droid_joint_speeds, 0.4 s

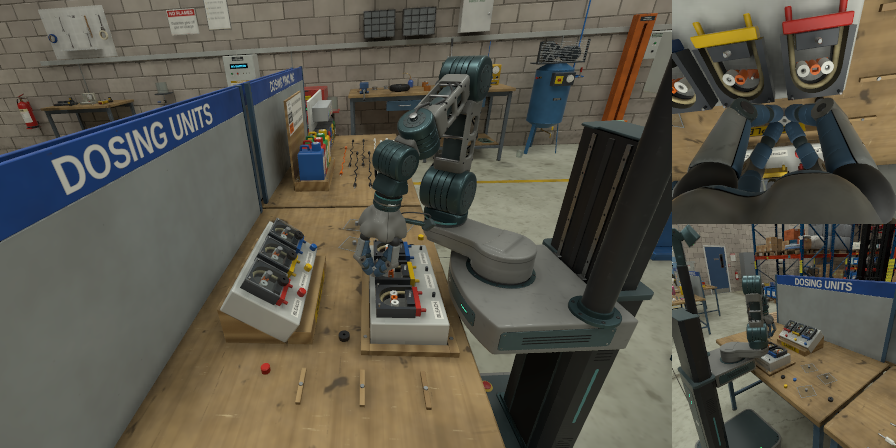R joints 50 -97 -14 137 12 50 5, 374 27 149, 16 -2 -99, 83 54 13, 11, tips 0 -14 157, 15 0 157, 0 15 157, -15 0 157. Torso joints 580. Base. Camera 447 685 612, 2 -89 -46, -100 1 -5

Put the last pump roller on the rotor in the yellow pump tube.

[0.85, -0.70, 0.08, 0.09, -0.09, -0.25, -0.50, 1.00, 0.000, 0.000, 0.000, 0.000, 0.000, 0.000, 0.000, 0.000, 0.000, 0.000, 0.000, 0.000, 0.001, 0.000, 0.000, 0.000]
